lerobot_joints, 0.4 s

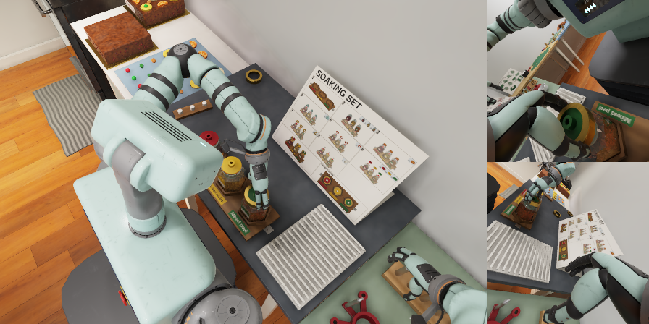R joints 86 109 -71 106 155 -74 -27, 441 -371 1053, 0 0 -100, 51 86 0, 67, tips 13 0 104, 20 79 106, 6 79 106. L joints 98 55 -78 124 126 -58 -12, 338 5 969, 0 1 -100, 34 94 1, 63, tips 13 -4 105, 20 -79 106, 5 -79 105. Torso joints 207. Base. Camera 65 -275 1745, 33 42 -84, 81 -59 2
{"right_j1.pos": 85.8, "right_j2.pos": 108.7, "right_j3.pos": -71.4, "right_j4.pos": 106.0, "right_j5.pos": 154.5, "right_j6.pos": -73.6, "right_j7.pos": -27.1, "right_grip.pos": 83, "right_thumb_x.pos": 12.8, "right_thumb_y.pos": -0.2, "right_thumb_z.pos": 104.5, "right_index_x.pos": 19.6, "right_index_y.pos": 78.6, "right_index_z.pos": 105.6, "right_middle_x.pos": 5.6, "right_middle_y.pos": 79.5, "right_middle_z.pos": 105.6, "left_j1.pos": 97.8, "left_j2.pos": 54.7, "left_j3.pos": -77.8, "left_j4.pos": 123.8, "left_j5.pos": 126.4, "left_j6.pos": -57.6, "left_j7.pos": -11.5, "left_grip.pos": 78, "left_thumb_x.pos": 12.9, "left_thumb_y.pos": -3.7, "left_thumb_z.pos": 104.8, "left_index_x.pos": 19.9, "left_index_y.pos": -79.3, "left_index_z.pos": 105.8, "left_middle_x.pos": 4.6, "left_middle_y.pos": -78.9, "left_middle_z.pos": 105.2, "t1.pos": 207.0, "forward.pos": 0.0, "left.pos": 0.0, "turn_left.pos": 0.0}

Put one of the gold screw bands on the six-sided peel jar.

{"right_j1.pos": 85.8, "right_j2.pos": 108.8, "right_j3.pos": -71.3, "right_j4.pos": 106.1, "right_j5.pos": 154.5, "right_j6.pos": -73.7, "right_j7.pos": -27.0, "right_grip.pos": 83, "right_thumb_x.pos": 12.8, "right_thumb_y.pos": -0.3, "right_thumb_z.pos": 104.5, "right_index_x.pos": 19.6, "right_index_y.pos": 78.7, "right_index_z.pos": 105.6, "right_middle_x.pos": 5.5, "right_middle_y.pos": 80.2, "right_middle_z.pos": 105.5, "left_j1.pos": 95.7, "left_j2.pos": 42.4, "left_j3.pos": -73.3, "left_j4.pos": 107.4, "left_j5.pos": 154.1, "left_j6.pos": -89.7, "left_j7.pos": -45.9, "left_grip.pos": 60, "left_thumb_x.pos": 13.0, "left_thumb_y.pos": -11.7, "left_thumb_z.pos": 104.8, "left_index_x.pos": 18.9, "left_index_y.pos": -74.3, "left_index_z.pos": 106.8, "left_middle_x.pos": 5.6, "left_middle_y.pos": -73.9, "left_middle_z.pos": 105.3, "t1.pos": 206.9, "forward.pos": 0.1, "left.pos": 0.0, "turn_left.pos": 0.0}
